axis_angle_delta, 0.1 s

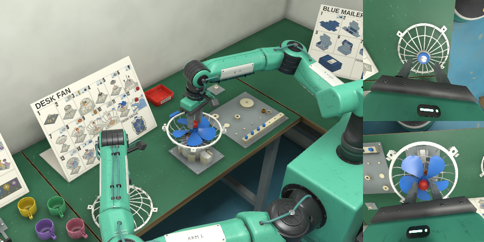R 586 49 148, 0 0 -100, -10 99 0, 34. L 556 408 99, 0 -1 -100, -96 29 0, 58. Base. Camera -219 899 1168, 54 -53 -65, -69 -72 1

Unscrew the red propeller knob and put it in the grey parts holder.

right position: -0.1 -0.1 0.0; rotation: 0.00 0.00 -1.00 29.0
left position: 0.0 0.0 0.0
base: 0.0 0.0 0.0
